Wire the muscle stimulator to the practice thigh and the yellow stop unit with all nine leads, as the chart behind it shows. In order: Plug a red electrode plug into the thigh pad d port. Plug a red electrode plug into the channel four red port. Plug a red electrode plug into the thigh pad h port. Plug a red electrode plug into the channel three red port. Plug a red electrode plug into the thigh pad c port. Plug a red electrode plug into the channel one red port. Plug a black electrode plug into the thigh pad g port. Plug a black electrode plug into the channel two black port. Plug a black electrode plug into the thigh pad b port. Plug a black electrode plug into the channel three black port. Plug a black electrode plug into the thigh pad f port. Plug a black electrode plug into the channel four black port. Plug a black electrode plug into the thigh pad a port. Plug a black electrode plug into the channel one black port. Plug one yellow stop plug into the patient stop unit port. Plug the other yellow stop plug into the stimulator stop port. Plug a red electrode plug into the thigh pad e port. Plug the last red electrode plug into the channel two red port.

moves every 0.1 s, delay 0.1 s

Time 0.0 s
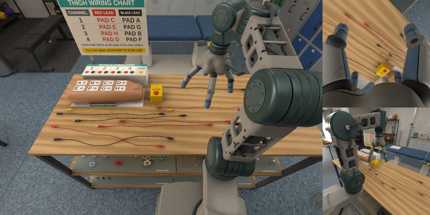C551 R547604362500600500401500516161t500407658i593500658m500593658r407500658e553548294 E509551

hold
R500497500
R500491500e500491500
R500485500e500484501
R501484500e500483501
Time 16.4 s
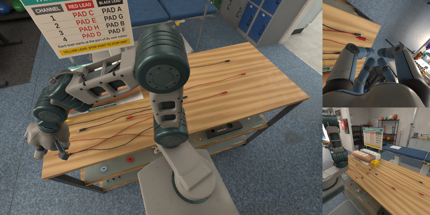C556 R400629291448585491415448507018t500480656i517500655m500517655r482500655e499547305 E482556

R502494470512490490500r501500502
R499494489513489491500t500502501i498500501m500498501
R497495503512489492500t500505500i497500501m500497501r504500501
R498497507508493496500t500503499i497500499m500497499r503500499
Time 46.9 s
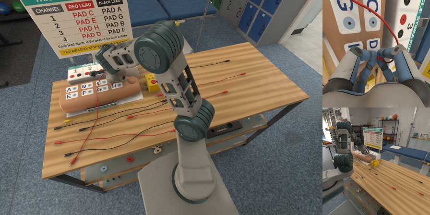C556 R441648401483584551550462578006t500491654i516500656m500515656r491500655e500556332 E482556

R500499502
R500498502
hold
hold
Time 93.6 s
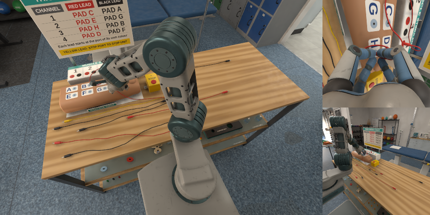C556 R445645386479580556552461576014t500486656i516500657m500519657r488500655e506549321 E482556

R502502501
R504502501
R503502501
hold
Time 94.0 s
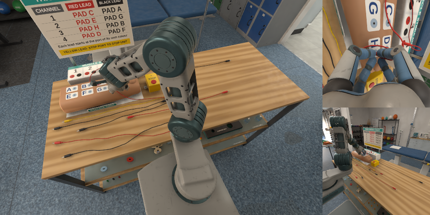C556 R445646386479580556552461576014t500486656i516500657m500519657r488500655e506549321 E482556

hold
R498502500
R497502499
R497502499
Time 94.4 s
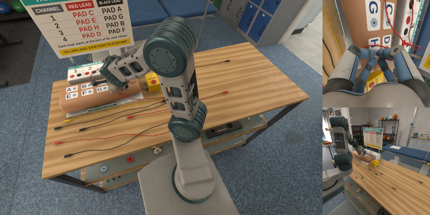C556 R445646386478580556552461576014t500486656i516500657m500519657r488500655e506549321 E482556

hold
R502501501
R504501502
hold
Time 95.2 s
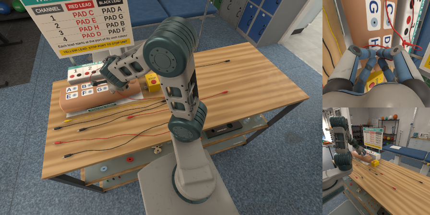C556 R445646387478580556552461576014t500486656i515500657m500519657r488500655e506549321 E482556

R499501500
hold
hold
hold
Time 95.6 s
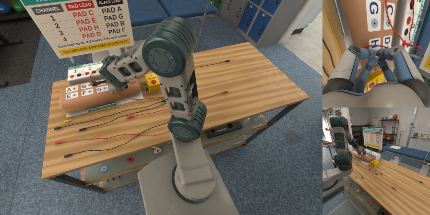C556 R445646386479580556552461576014t500486656i515500657m500519657r488500655e506549321 E482556

Rt500498501i497500499m500495498r498500501
Rt500494501i503500500m500501499r492500502
Rt500490502i508500501m500505500r488500503
Ri509500500m500506500r489500502
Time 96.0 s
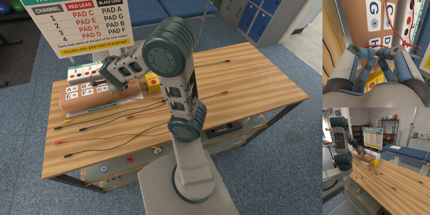C556 R445646386479580556552461576019t500482656i517500657m500520657r484500656e506549321 E482556

Ri508500501
Ri504500500
Ri501500500m500501500
hold
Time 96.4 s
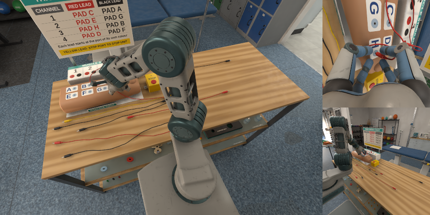C556 R445646386479580555552461576031t500476658i525500657m500525657r475500658e506549321 E482556

R500499500
hold
R500499502498500498500
R499498504497500497500
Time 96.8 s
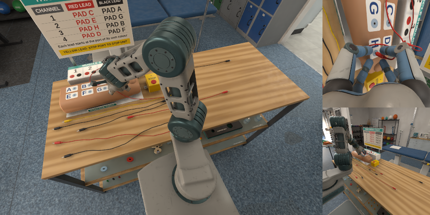C556 R445646386479581555551461576031t500476658i525500657m500525657r475500658e506549321 E482556

R498498506496500496500
R498497506496500496500
hold
R500499501499500499500
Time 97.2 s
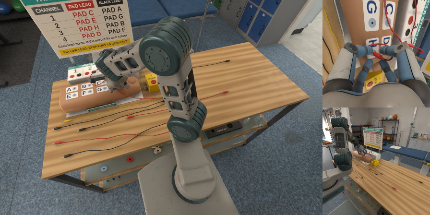C556 R444645388483585551549463579031t500476658i525500657m500525657r475500658e504550323 E482556

hold
hold
hold
hold
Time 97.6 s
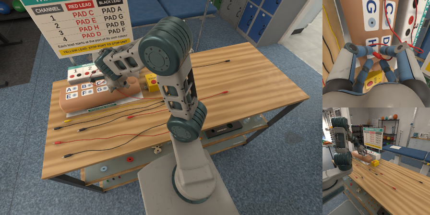C556 R444645389484585550549463579031t500476658i525500657m500525657r475500658e504550323 E482556

Rt500510500i491500500m500491500r510500500
Rt500504498i496500498m500496498r505500498
R500501500t500503500i498500500m500498500r502500500
Rt500505500i496500500m500496500r505500500
Rt500503501i497500501m500497501r503500501
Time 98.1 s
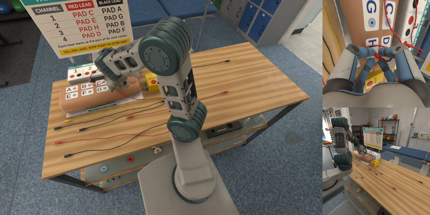C556 R444645389484585550549463579021t500481657i520500656m500521656r481500657e504550323 E482556

Rt500505500i496500500m500496500r505500500
Rt500504498i495500498m500495498r505500498
R500500500t500510495i485500492m500484492r515500492
Rt500515491i476500486m500475486r523500486
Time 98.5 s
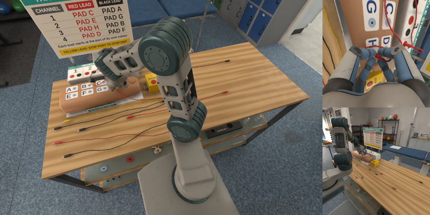C556 R444645389484585550549463579013t500486657i518500658m500519658r485500657e504550323 E482556

Rt500514492i475500485m500475485r521500486
Rt500508496i481500490m500481490r514500492
Rt500506497i483500491m500483491r511500493
R500500500
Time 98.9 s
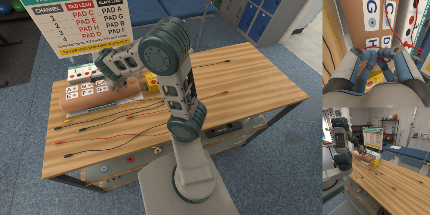C556 R444645389484585550549463579006t500491654i516500656m500516657r491500654e504550323 E482556

Ri484500491m500483491r511500494
R500501500
hold
R500502501
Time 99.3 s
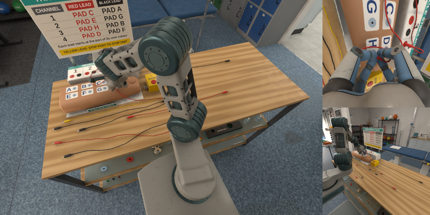C556 R444645389484585550549463579007t500491655i516500657m500517657r491500654e504550323 E482556

R500504502t500508496i481500490m500481490r513500492
R500505503t500509495i479500488m500479488r515500491
R500506502t500510494i478500487m500478487r516500490
R500507502t500509495i479500488
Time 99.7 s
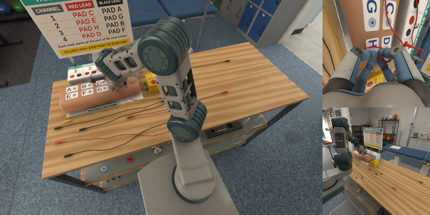C556 R444646389484585550549463579006t500491655i516500657m500517657r491500654e503550324 E482556

R500508502
R500509502i478500487
R500510502
R500508502
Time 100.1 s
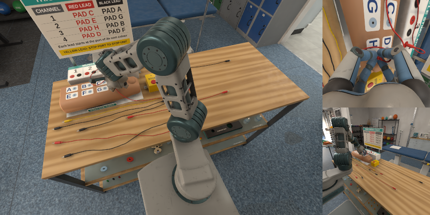C556 R444647389483585551549463579006t500491654i516500656m500516657r491500654e502551324 E482556

hold
R500508502
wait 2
R500504502
R500501502
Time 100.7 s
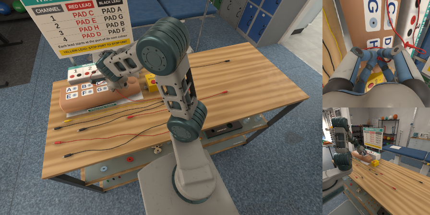C556 R444647389483584551549463578006t500491654i516500656m500516657r491500654e502551325 E482556

R500500502
R500499502
hold
hold
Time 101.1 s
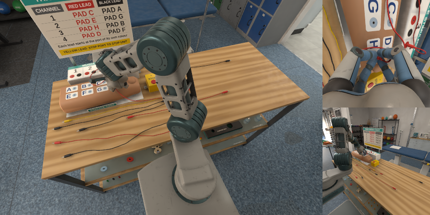C556 R444647389484585550549463579006t500491655i516500656m500516657r491500654e503550324 E482556

Rt500507496i481500489m500480489r513500492
Rt500498499i492500495m500491495r502500498
R500500502t500487502i505500499m500504499r489500502
Rt500484503i509500501m500509501r484500503
R500500501t500485503i510500502m500510501r483500504
Rt500493501i509500502m500507501r490500502
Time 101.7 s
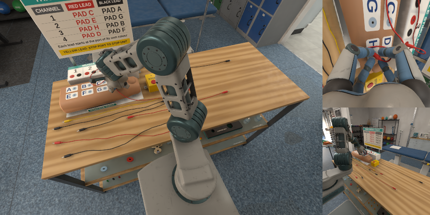C556 R444647389484585550549463579023t500479656i521500656m500522657r480500656e503551324 E482556

Rt500495501i507500501m500502500
Rt500496502i505500501
Rr496500502
R500501499t500498501i499500500m500499500r499500501
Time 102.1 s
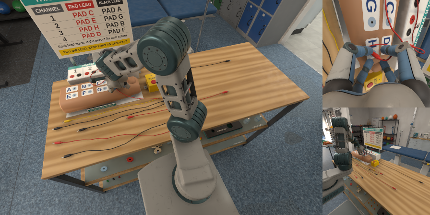C556 R444647389484585551549463579031t500476657i528500658m500526657r476500657e503550324 E482556

R500499498i498500499
R501497497t500499500i497500499r501500500
R501496497m500499500
Ri500500501m500501500r499500500
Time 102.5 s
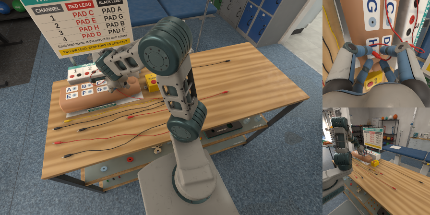C556 R445646389484585550549463579032t500475657i525500657m500525657r476500657e504550323 E482556

hold
Rm500501500
hold
R501490498t500498500i502500500m500501500r498500500
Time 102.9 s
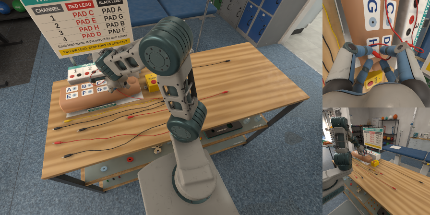C556 R445645388484585550549463579032t500475657i526500658m500526657r475500657e504550323 E482556

R502473494
R505458491501499499500
R510451491501498496500m500501500
R517453494502497491500
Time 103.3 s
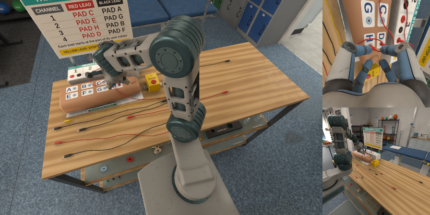C556 R446633386484585551548462579035t500473657i527500658m500527657r473500657e510548320 E482556

R524461498503495486500
R527472502503493483500
R529483505503493482500
R529491506503493481500
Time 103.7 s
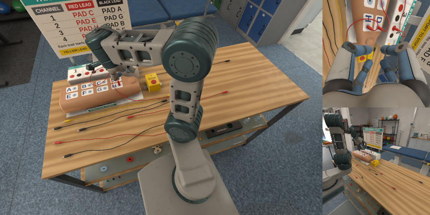C556 R457617385496585553532450581035t500473657i527500658m500527657r473500657e516547315 E482556

R528495507502493481500
R528498508501493481500
R529501509500493482500
R530503508498493482500
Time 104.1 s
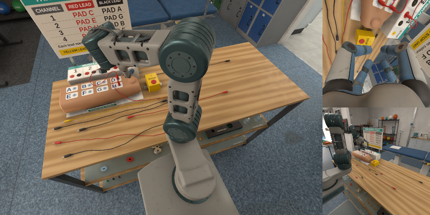C556 R470616388512582556508443582035t500473657i527500658m500527657r473500657e514547315 E482556

R530504508496494482500
R529505509495494482500
R528506509494494482500
R528507509493494483500
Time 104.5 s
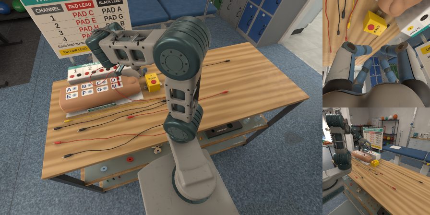C556 R483617392528580553485450585035t500473657i527500658m500527657r473500657e512547317 E482556

R527509509492495484500
R528510508490495484500
R527510508489495485500
R527511509489495485500
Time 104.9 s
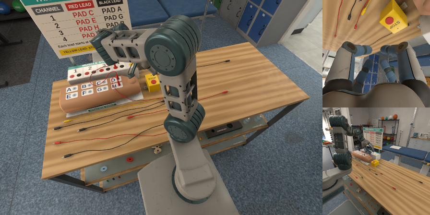C556 R495621395543578545467468589035t500473657i527500658m500527657r473500657e508548321 E482556

R527512509489495486500
R526512509488495486500
R526513508487496487500
R526515508487496487500
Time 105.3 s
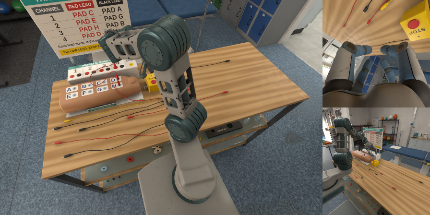C556 R507626399556575534456492589035t500473657i527500658m500527657r473500657e503551328 E482556

R526517508486496487500
R525519508486496488500
R524522508486496489500
R524525507485497489500
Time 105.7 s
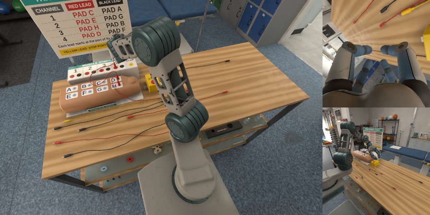C556 R518634402568570523452519585035t500473657i527500658m500527657r473500657e498556338 E482556

R524530507484497489500
R521538507485497491500
R518545505486498493500
R513546503488498495500
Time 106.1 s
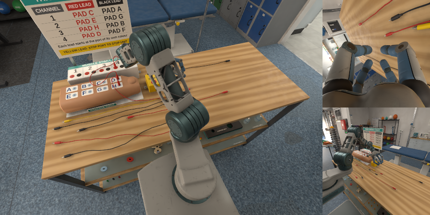C556 R528649404577563510453545576035t500473657i527500658m500527657r473500657e493566350 E482556

R507540502490499497500
R504527500494499499500
R502512499
hold
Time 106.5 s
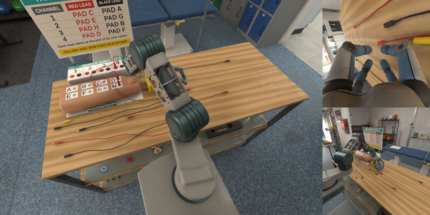C556 R532663405580560503455557569036t500473657i527500658m500527657r473500657e490579360 E482556

hold
hold
R500496500499496504500
R500491498497491508500e522474485
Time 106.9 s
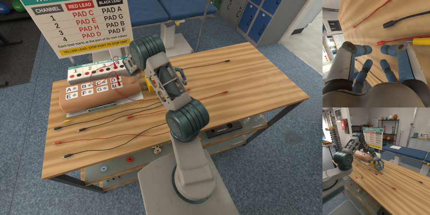C556 R532663405579561504453556568036t500473657i527500658m500527657r473500657e490579359 E482556

R501489497497488510500
R501491497497487510500
R500492497497487510500
R500493498498487509500
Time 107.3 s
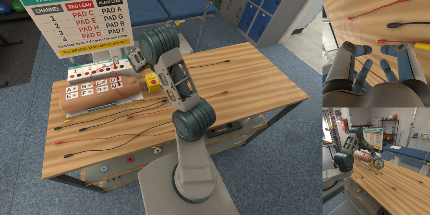C556 R531660404568572514435551556036t500473657i527500658m500527657r473500657e500567352 E482556

R501497498498487509500
R501501498498488509500
R503510499499490507500
R503516500499493505500
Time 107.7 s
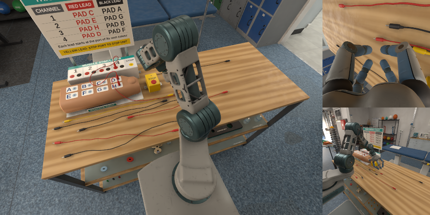C556 R531659403555580524419543541036t500473657i527500658m500527657r473500657e510558344 E482556

R501513500499496503500
hold
hold
hold
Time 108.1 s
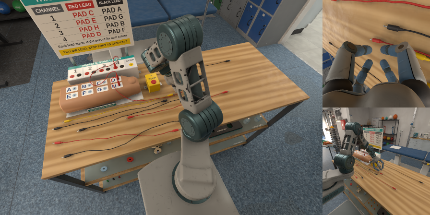C556 R532664403551582526416541536036t500473657i527500658m500527657r473500657e513558344 E482556

R514502498
R527504495
R527508495
R518510496
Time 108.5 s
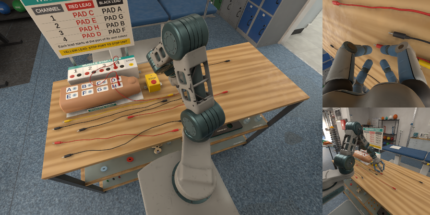C556 R540666402551582526416540536036t500473657i527500658m500527657r473500657e517557345 E482556

R509511498
R504510499
R501507500
R500504500
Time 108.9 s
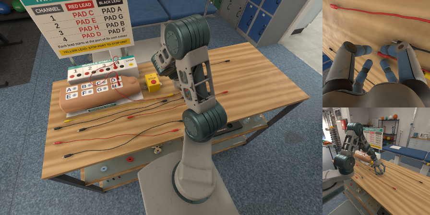C556 R543670401551582526416541536036t500473657i527500658m500527657r473500657e518558346 E482556

R500504500
R500505500t500505500i495500500m500496500r504500500
R500505500t500509501i496500501
R501505500t500504500i497500501m500498501r504500500
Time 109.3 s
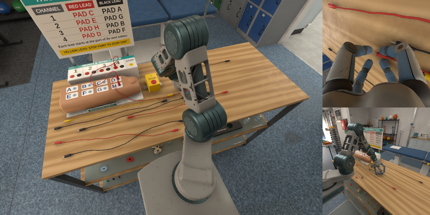C556 R543671401551582526416540536026t500477657i521500656m500522656r476500657e518559348 E482556

Rt500504500i498500501m500498501r504500500
Rt500502500i498500501m500499502r504500500
Ri499500501m500502501r504500500
Rt500502499i499500500m500500499r503500499
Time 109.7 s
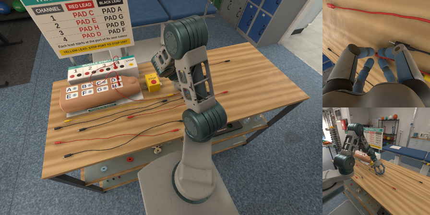C556 R542671401551582526416540536019t500481658i518500656m500519656r479500657e518559348 E482556

Rt500504498i495500498m500496498r506500497
Rt500504498m500496499
hold
hold
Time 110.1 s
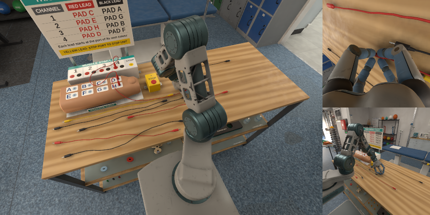C556 R543671401551582526416540536014t500485656i517500656m500518655r485500655e518559348 E482556

R501499500
R501497500t500499501i498500499m500498500r499500501
R501494500
R500491500
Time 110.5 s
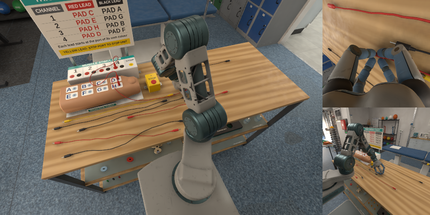C556 R543670401551582526416540536015t500485656i517500656m500519656r485500655e518559347 E482556

R500487500t500501500i497500499
R500484500
R500489500m500496499r501500500
hold
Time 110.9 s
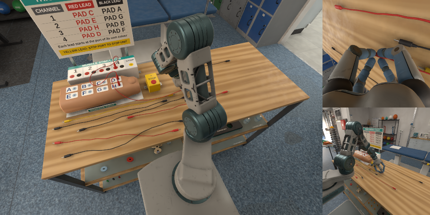C556 R543665401551582526416540536015t500485656i517500656m500519657r484500655e520556344 E482556

Ri496500499
hold
Rt500501500r501500500
R505499498m500496498
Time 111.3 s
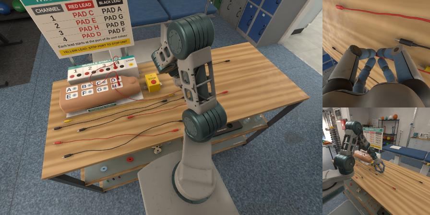C556 R543665401551582526416540536014t500485656i516500657m500519657r485500655e520556344 E482556

R517496495500501499500
R528495492i496500498m500495498
R533499491501502500500
R530505492
